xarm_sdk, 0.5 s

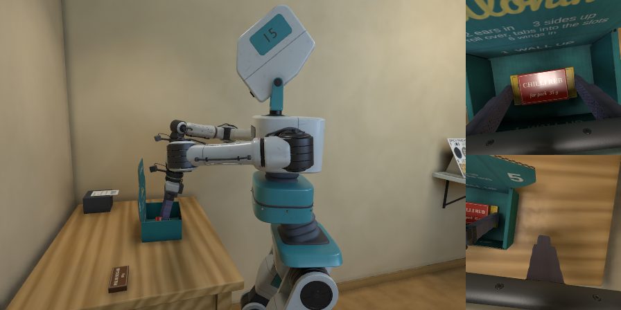R 504 -275 141, 17 4 -98, 25 -97 0, 0. L 484 -86 36, 23 6 -97, 25 -97 0, 112. Base. Camera 211 947 468, 0 -99 -16, -100 -1 2
right.set_servo_cartesian([504.1, -274.9, 141.3, 179.7, -10.2, 14.4])
right.set_gripper_position(0)
left.set_servo_cartesian([484.1, -85.8, 35.8, -179.9, -13.9, 14.6])
left.set_gripper_position(742)
base.move(0.0, 0.0, 0.0)

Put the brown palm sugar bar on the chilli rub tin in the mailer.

right.set_servo_cartesian([504.0, -274.8, 141.5, 179.7, -10.2, 14.4])
left.set_servo_cartesian([476.1, -53.9, 99.7, -180.0, -13.7, 14.9])
base.move(0.1, 0.1, 0.0)
